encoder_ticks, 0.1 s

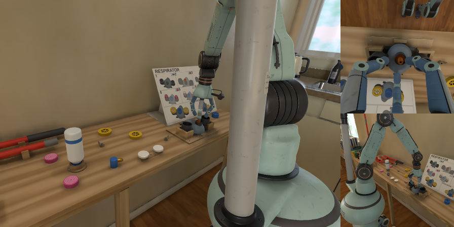R joints 28 16 126 8 31 -99, 319 -178 96, 0 1 -100, 43 90 0, 42, tips 0 -30 147, 25 14 146, -25 14 146. Torso joints 254. Base. Camera -208 497 438, 68 -62 -38, -65 -76 8
2366,2227,3478,2144,2403,920,42,0,-30,147,25,14,146,-25,14,146,254,0,0,2048

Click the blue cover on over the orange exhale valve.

2409,2243,3414,2144,2456,993,79,0,-48,147,42,24,146,-42,24,146,254,0,0,2048
